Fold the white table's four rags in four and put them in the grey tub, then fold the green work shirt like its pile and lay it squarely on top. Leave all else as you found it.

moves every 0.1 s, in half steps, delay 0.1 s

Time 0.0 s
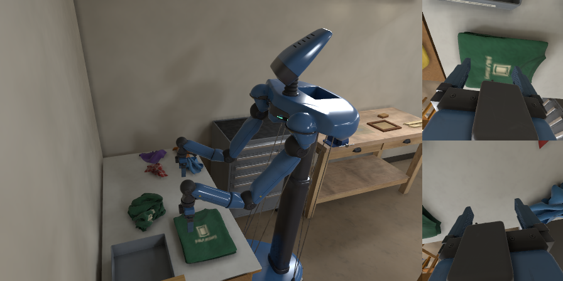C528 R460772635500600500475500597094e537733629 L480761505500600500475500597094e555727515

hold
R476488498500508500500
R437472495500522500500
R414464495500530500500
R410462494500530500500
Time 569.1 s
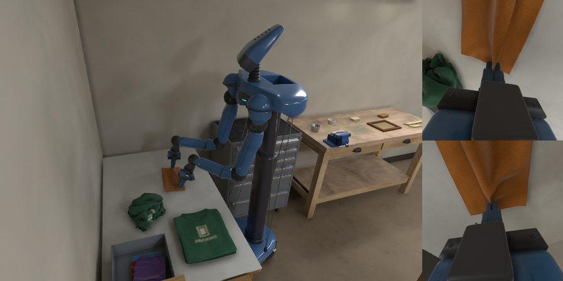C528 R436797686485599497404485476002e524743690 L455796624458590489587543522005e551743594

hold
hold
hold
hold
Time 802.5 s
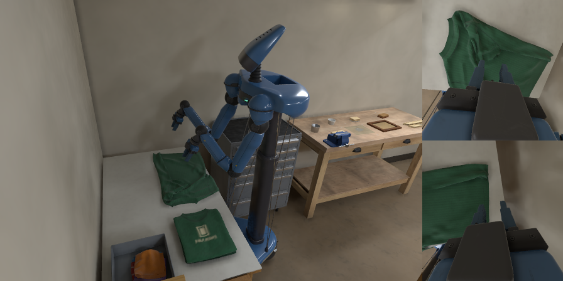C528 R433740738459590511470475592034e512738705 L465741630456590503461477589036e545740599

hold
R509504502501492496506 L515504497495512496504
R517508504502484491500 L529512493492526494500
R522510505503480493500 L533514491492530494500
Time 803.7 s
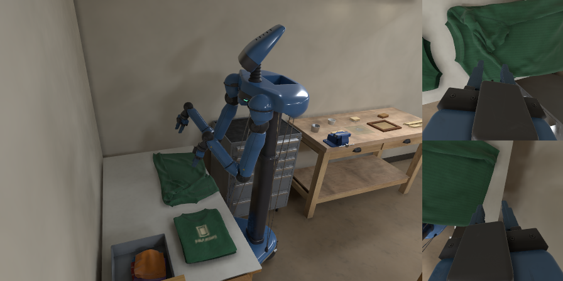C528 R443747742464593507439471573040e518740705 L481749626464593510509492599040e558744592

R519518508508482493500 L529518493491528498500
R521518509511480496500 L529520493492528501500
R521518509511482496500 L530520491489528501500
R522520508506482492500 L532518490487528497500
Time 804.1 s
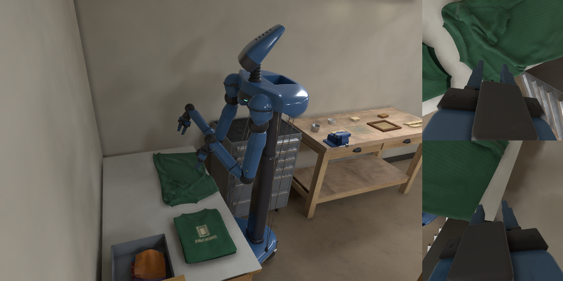C528 R447751744467594508427469562040e521741704 L487754624467594511530499595040e564745589

R522520508506482489500 L529520490487528494500
R524522509507480488500 L528522491488528493500
R524522509506478487500 L529522490488528493500
R522522508506476489500 L530522491490528497500
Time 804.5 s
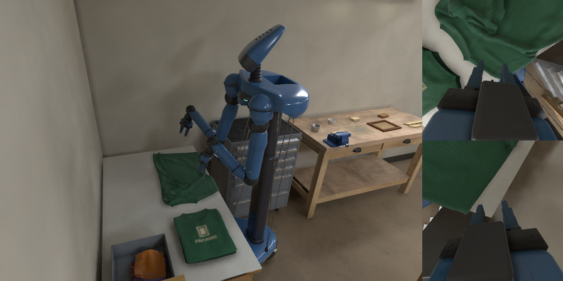C528 R452756746474596508417473548040e524742703 L494758622473596508550507586040e569745586

R522522508506472492500 L529522493493530497500
R525524507506470489500 L530522491492532494500
R525526507504470488500 L530522491491532492500
R524528509504470488500 L529524490490530490500
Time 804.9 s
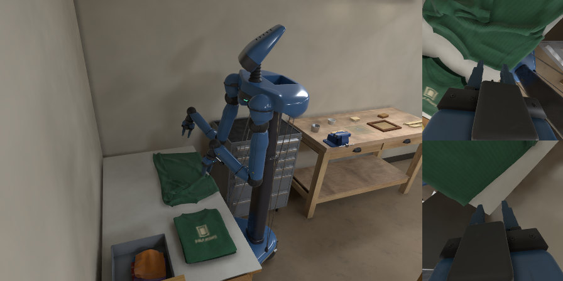C528 R458761747480598508406478528040e526743702 L501763620479597507569510571040e574745584

R522528510505470491500 L528526491490530490500
R524528509505470491500 L528526491493532492500
R525530507502468488500 L529526493495532496500
R527530509500468487500 L529524490497532495500
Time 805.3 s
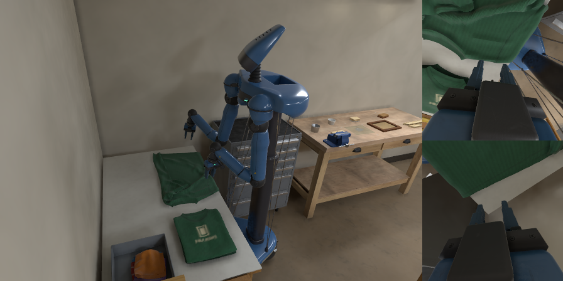C528 R463768749486599506401485504040e529743701 L507769618486599505585509552040e578745581

R527530509499470486500 L529526490495532491500
R525532507499470486500 L528528491492530488500
R522530508499470489500 L528526491492528488500
R515518504498482493500 L517514495495518493500
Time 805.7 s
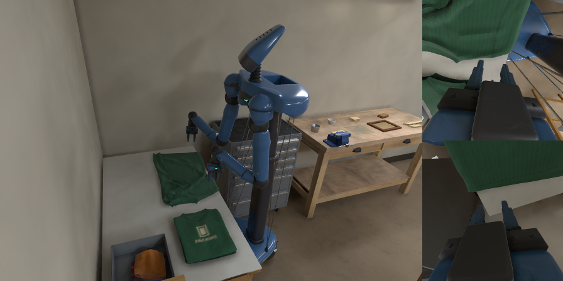C528 R468775751495600503402495481040e529743702 L513775616494600503595504530040e582744579

R506506502 L506504499
hold
hold
hold
hold
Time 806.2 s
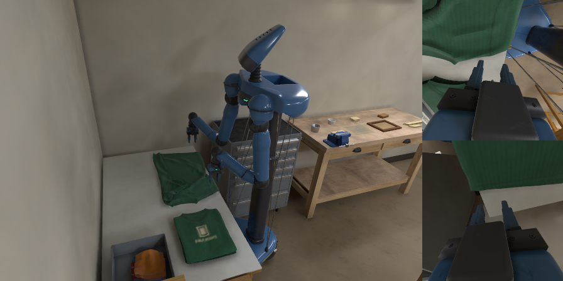C528 R470777752497600502403497476040e530743702 L515777616496600502597503525040e583744579

R498500499 L498500499
L498500499
hold
hold
R521510496501500498512 L501510506501494498496
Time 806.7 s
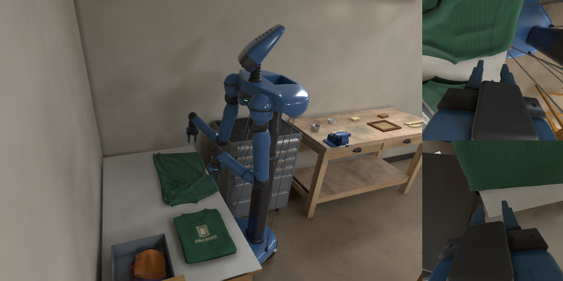C528 R469777752497600502403497476040e530743702 L514777616496600502597503525040e583744579

R543522494500500497500 L502522510500486497500
R548526495498500496500 L502528510500484497500
R542530496498498496500 L502530510500484497500
R535534495498498496500 L502534507500484497500
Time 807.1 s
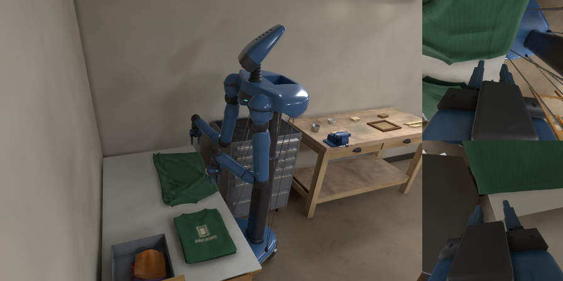C528 R478781751499600501403499475052e534744698 L515782618498600501594501534036e583744579

R529536495499500494500 L501536506498484499500
R521538496 L501538506498488499500
R514540496 L499540504500492497500
R510544498 L500544503
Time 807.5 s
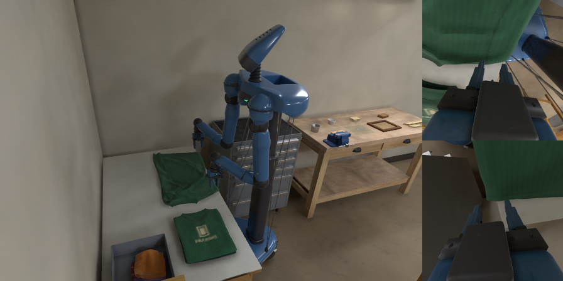C528 R483790750502600501403502475052e539745695 L515790619500600500590500544036e583744578

R507542498 L500542503
R504526498 L502526501
L500508500
R500500500
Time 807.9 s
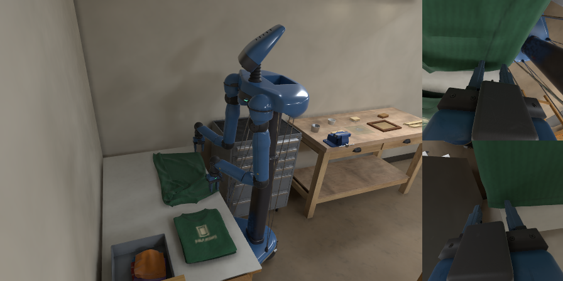C528 R485797749502600501403502475052e540745693 L515797620501600500589499545036e583744578

hold
R500500500 L500500500
R502506501 L500506500
R503512503498500499500 L500510500499498502500
R504516501 L500512500
R504514501 L500512500
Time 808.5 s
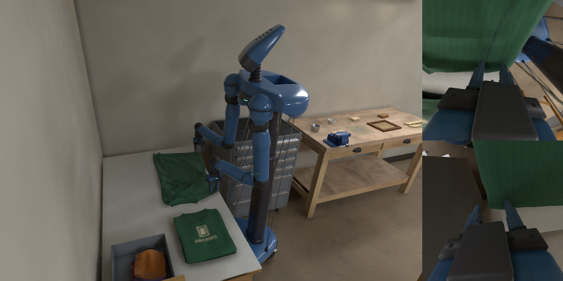C528 R485799749502600500403502475052e540745693 L515799620500600500589500545036e583744578

R503508500 L501508498
R500502500
L500500500
hold
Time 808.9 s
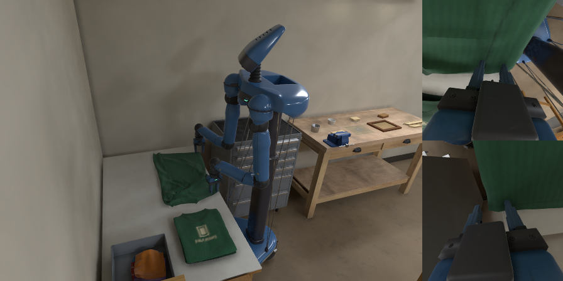C528 R485801749502600500403502475052e541745693 L515800619500600500589500545036e583744578

hold
R500502500
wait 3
R493502499
R485502496
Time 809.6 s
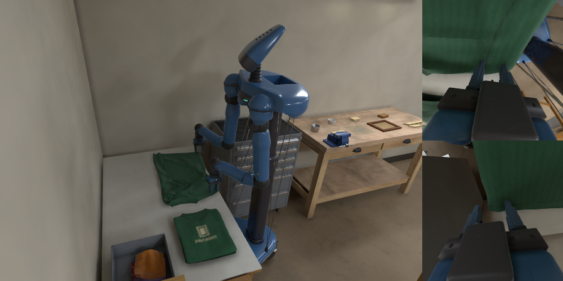C528 R485801749502600500403502475052e541745693 L515800619500600500589500545036e583744578

R481502495
R483502496
R483502496
R483502496
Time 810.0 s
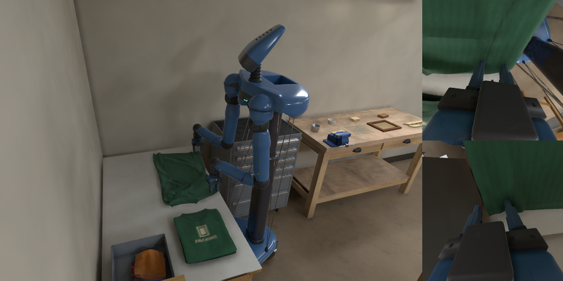C528 R481801748502600500403502475052e539745694 L515800619500600500589500545036e583744578

R483504496
R481504495
R481504495
R483504496
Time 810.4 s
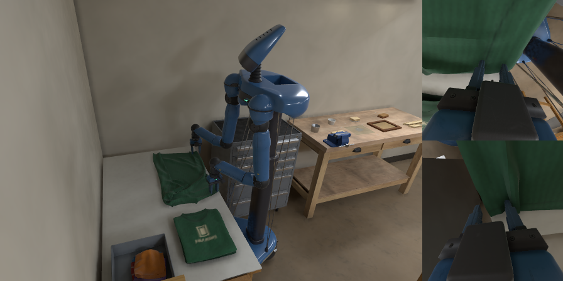C528 R478801747502600500403502475052e537745695 L515800619500600500589500545036e583744578

R483504496
R481504495
R481504495
R483504496
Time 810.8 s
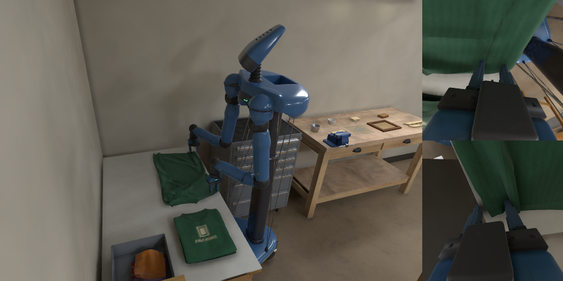C528 R474801746502600500403502475052e535744696 L515800619500600500589500545036e583744578

hold
hold
hold
R500504500
